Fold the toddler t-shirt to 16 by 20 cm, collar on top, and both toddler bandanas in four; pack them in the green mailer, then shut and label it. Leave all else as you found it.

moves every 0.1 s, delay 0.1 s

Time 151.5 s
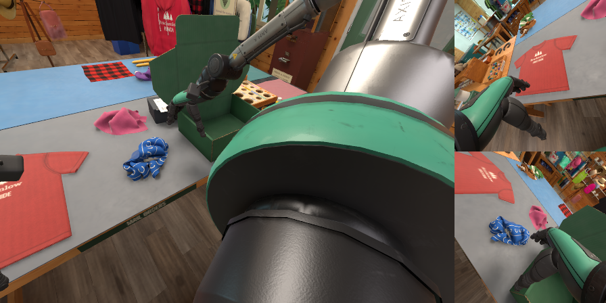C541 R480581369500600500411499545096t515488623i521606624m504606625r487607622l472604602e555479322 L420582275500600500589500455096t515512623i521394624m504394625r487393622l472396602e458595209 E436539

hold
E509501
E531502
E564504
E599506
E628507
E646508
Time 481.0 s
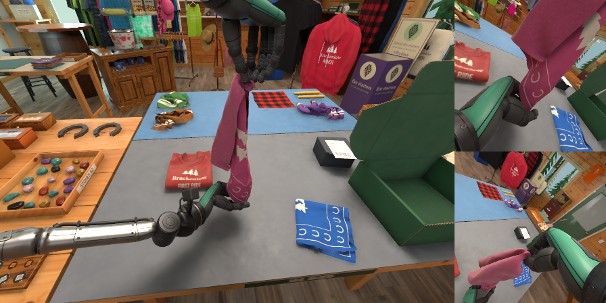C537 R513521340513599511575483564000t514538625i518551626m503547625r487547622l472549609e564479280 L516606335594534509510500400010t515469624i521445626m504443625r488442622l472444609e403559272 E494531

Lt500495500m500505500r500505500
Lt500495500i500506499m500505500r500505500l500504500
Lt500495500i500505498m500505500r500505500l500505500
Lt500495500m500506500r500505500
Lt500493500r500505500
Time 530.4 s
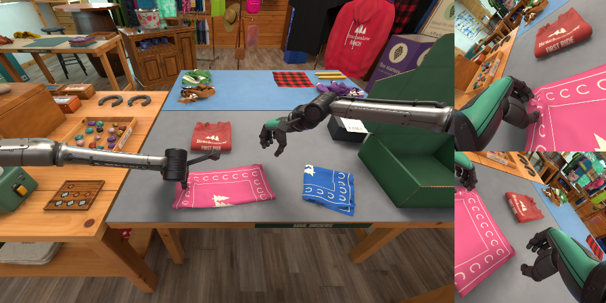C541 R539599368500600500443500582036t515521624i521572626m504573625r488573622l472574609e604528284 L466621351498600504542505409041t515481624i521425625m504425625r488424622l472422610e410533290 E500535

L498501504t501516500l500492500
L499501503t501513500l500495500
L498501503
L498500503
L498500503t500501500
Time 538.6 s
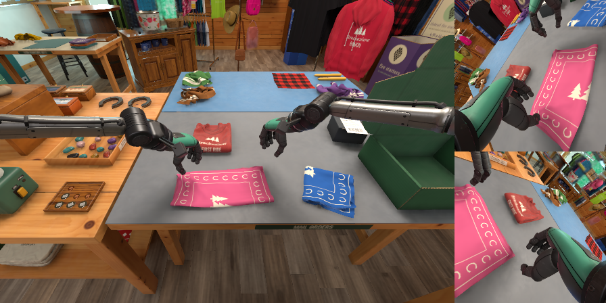C541 R539599368500600501443499582036t515521624i521572626m504573625r488573622l472574609e604528285 L474601351500600501443500418041t515481624i521425626m504425625r488426621l473423610e399522282 E500535

B531503500
B527502500
B520502500
B510501500
hold
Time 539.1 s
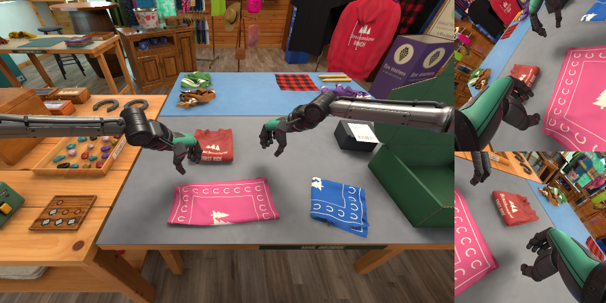C542 R539599368500600500443500582036t515521624i521572626m504573625r488573622l472574609e604528283 L474602350500600500443500418041t515481624i521425626m504425625r488426621l473423610e399522280 E500535

hold
R500498496500496500500t500501500i500498499r500499500l500499500 L507499494500503500500i500501500r500503500l500503500
R499500496500493500500t500506500i500496499m500499500 L515500491500506500500t500494499i500504499m500502499
R499501495500490500500t500502500i500499500m500500501 L522501488500510500500t500498500i500503500m500502500r500502500l500500499
R499501493500488501500t500505499i500498500m500499500 L525500485500511500500t500496500i500503500l500501500
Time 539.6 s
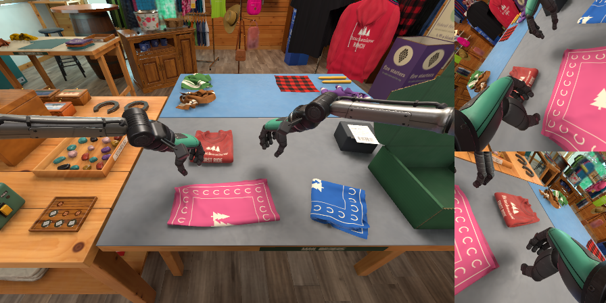C541 R539599366500600500436500577031t515525624i521569625m504572625r488572622l472574609e604529283 L479602347500600500437500423035t515478624i521428625m504427625r488428621l473426609e400522281 E500535

R498500491500485501500t500497500i500502500m500499500 L528500483500512499500t501490498i500506499m500503499
R497500490500484501500 L531499481500514499500t500499500i500501500m500501500l500501500e512497509
R496500490501483500500 L533500481500515499500t500503500i500498500m500501500
R496502490500482500500 L534500482501516500500
R496503489500481501500 L535502481500516500500t500503501
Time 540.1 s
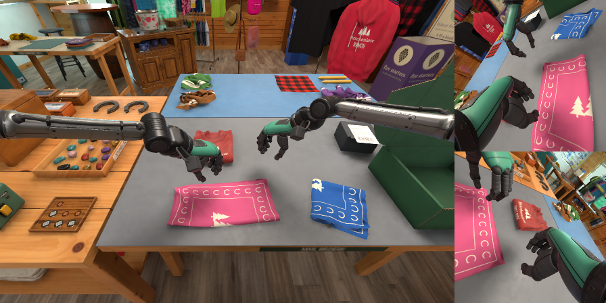C541 R538599362499600501419499559034t515522624i521571625m504571625r488572622l472574609e606534283 L493602340501600501422501438032t515476624i521430625m504428625r488428621l473426609e406522286 E500535

R495503489500481501500 L536501481500516499500
R495503488500481501500 L537501482500517499500
R494503488500481500500e495505504 L537502483500517499500e522504513
R494505489500481500500e494505504 L536503484500515499500
R494508490500482500500e493507505 L534506485500513499500
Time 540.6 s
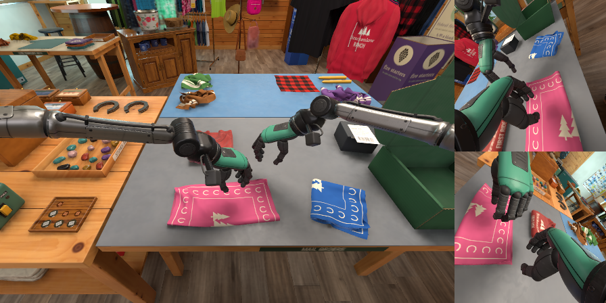C541 R535601357498600501404498529034t515522624i521571625m504571625r488572622l472574609e604538284 L512603331501600501407501463034t515478624i521428625m504429625r488428621l473426609e417524293 E500535

R493512490500483501500e492510505 L532509487500512500500
R493515490500484501500 L530513488500511500500
R493517491500485500500 L528514490501510499500
R494517492500486500500 L525516490500509499500
R494515493500488500500 L522514493500508499500
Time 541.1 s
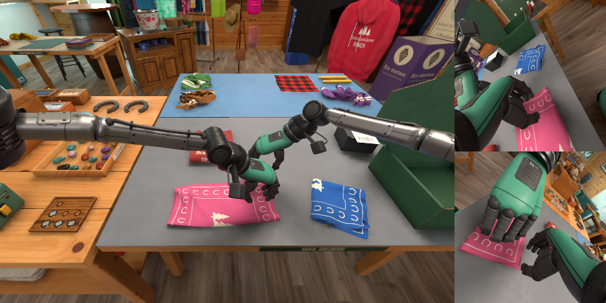C541 R532608352498600500400498501034t515522624i521571625m504571625r488572622l472574609e599543286 L527609324502600501402502482034t515478624i521428625m504429625r488428621l473426609e428531298 E500535

R495513494500491500500 L518512494500506500500
R497508496500495500500 L510507497501504500500
L504502498
hold
hold
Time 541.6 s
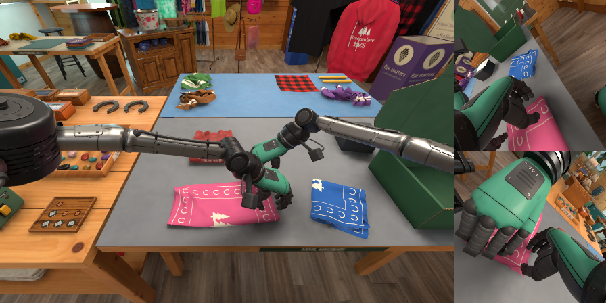C541 R530613350497600500401497490034t515522624i521571625m504571625r488572622l472574609e597545287 L533613322502600501401502490034t515478624i521428625m504429625r488428621l473426609e433535299 E500535

hold
R500503500 L499503500
R500507500 L498507500
R499510500 L498511501
R498511500 L498513501
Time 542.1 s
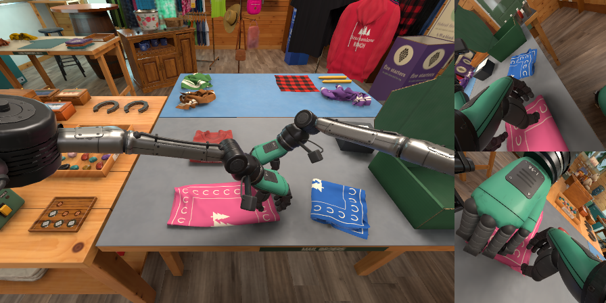C541 R530615350497600500401497490034t515522624i521571625m504571625r488572622l472574609e597546287 L533616323502600501401502490034t515478624i521428625m504429625r488428621l473426609e433536298 E500535

R498512500500499500500 L498514500499499500500e502505500
R499513500 L497513500
R499511501499500500500 L498512500
R499509500 L498510500
R499505500
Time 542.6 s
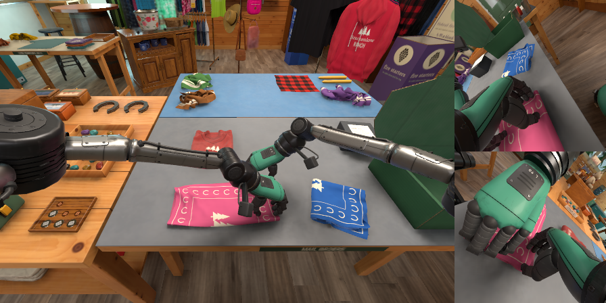C541 R529620350497600499401497490035t515522624i521571625m504571625r488572622l472574609e594549288 L532621323502600500401502489034t515478624i521428625m504429625r488428621l473426609e433539298 E500535

hold
Rr500498500l500499500 L500502500t499500500
Rt500505500i500498500m500499500r500495500l500495500
Rt501510498i500496499m500497499r500495500
Rt501516497i500493499m500496499 Lt500495500i500504500m500504500r500505500l500505500
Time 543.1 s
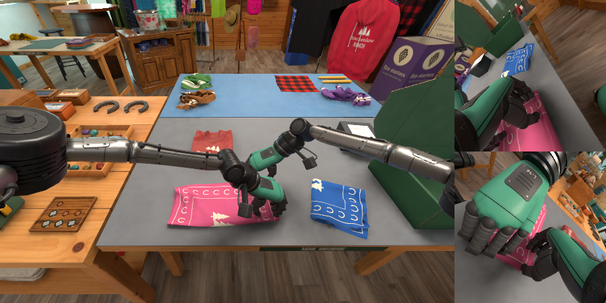C541 R529621350498600499401498490027t515527623i521568625m504569625r488567622l472569609e594549288 L532621323502600500401502489034t515477624i521429625m504429625r488428621l473426609e434539299 E500535

Rt501518496i500491498m500495499r500498500l500498500
Rt501513497i500492499m500495499r500498500l500498500 Li500504500m500504500r500505500l500505500
Rt501508498i500494499m500495500r500496500l500496500 Lt500495500i500504500m500504500r500505500l500505500
Rt500505499i500495499m500495500r500496500l500495500 Li500504500m500504500r500505500l500505500
Rt500504499i500495499m500496500r500496500 Lt500495500i500505500m500504500r500505500l500505500
